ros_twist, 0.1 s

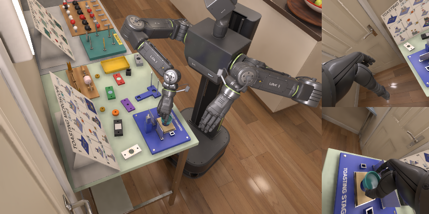R 446 61 72, 0 0 -100, 87 50 0, 33, tips 13 9 105, 13 70 105, 5 38 53, -9 36 47, -18 35 43. L 471 281 296, 0 0 -100, -100 4 0, 81, tips 13 10 103, 18 -89 104, 3 -90 105, -11 -90 102, -24 -88 86. Base. Camera 1048 530 1046, -49 -42 -76, -70 71 6

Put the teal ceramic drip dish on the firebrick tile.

right_twist: {linear: {x: 0.000, y: 0.000, z: 0.000}, angular: {x: 0.00, y: 0.00, z: 0.00}}
right_gripper: {position: 0.017}
right_thumb: {thumb_x: 0.017, thumb_y: 0.002, thumb_z: -0.003}
right_index: {index_x: 0.000, index_y: 0.000, index_z: 0.000}
right_middle: {middle_x: 0.000, middle_y: 0.000, middle_z: 0.000}
right_ring: {ring_x: 0.000, ring_y: 0.000, ring_z: 0.000}
right_little: {little_x: 0.000, little_y: 0.000, little_z: 0.000}
left_twist: {linear: {x: 0.000, y: 0.000, z: 0.000}, angular: {x: 0.00, y: 0.00, z: 0.00}}
left_gripper: {position: 0.081}
left_thumb: {thumb_x: 0.000, thumb_y: 0.000, thumb_z: 0.000}
left_index: {index_x: 0.000, index_y: 0.000, index_z: 0.000}
left_middle: {middle_x: 0.000, middle_y: 0.000, middle_z: 0.000}
left_ring: {ring_x: 0.000, ring_y: 0.000, ring_z: 0.000}
left_little: {little_x: 0.000, little_y: 0.000, little_z: 0.000}
cmd_vel: {linear: {x: 0.000, y: 0.000}, angular: {z: 0.00}}
